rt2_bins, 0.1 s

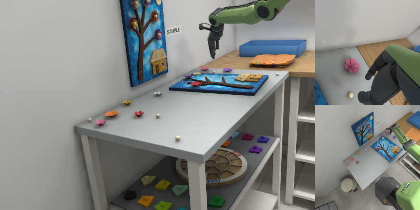R 593 -567 97, 0 0 -100, 49 -87 0, 16, tips 15 25 124, 15 69 125, 7 43 73, -10 40 65. Base. Camera 36 912 379, 50 -80 -32, -86 -50 -10

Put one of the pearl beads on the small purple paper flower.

0 128 128 128 128 128 128 217 128 128 128 128 127 128 128 128 128 128 128 128 128 128 128
